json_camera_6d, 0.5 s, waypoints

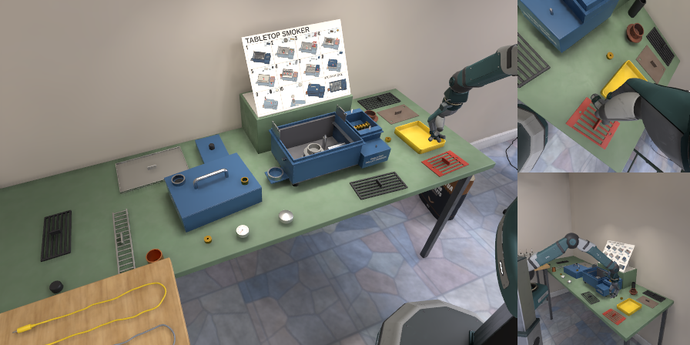R 694 -126 1306, 26 94 23, -29 -16 94, 0, tips 46 63 108, 21 48 121, 5 41 112. Base. Camera 960, -3 -72 -69
{"arm": {"position": [0.694, -0.126, 1.306], "rotation": [-0.921, 0.313, -0.232, -0.290, -0.156, 0.944], "gripper": 0.000, "thumb": [0.046, 0.063, 0.108], "index": [0.021, 0.048, 0.121], "middle": [0.005, 0.041, 0.112]}, "base": [0.000, 0.000, 0.000]}

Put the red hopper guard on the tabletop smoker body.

{"arm": {"position": [0.774, -0.081, 1.343], "rotation": [-0.943, 0.249, -0.221, -0.248, -0.083, 0.965], "gripper": 0.000, "thumb": [0.046, 0.063, 0.109], "index": [0.021, 0.048, 0.121], "middle": [0.005, 0.041, 0.112]}, "base": [0.000, 0.000, 0.000]}
